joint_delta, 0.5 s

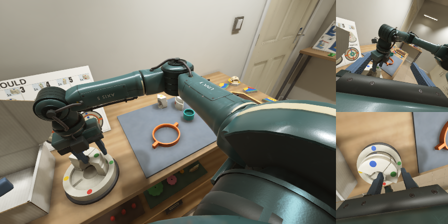R joints 85 25 -90 96 -94 95 88, 448 -87 114, -4 -11 -99, -30 -95 11, 48. L joints 17 25 -6 127 -84 67 -25, 390 60 278, 18 -98 -7, -96 -19 18, 110. Torso joints 436. Base. Camera 90 -60 514, 55 -54 -64, -70 -71 0

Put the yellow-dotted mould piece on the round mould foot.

R525607517504507516331503 B500500500
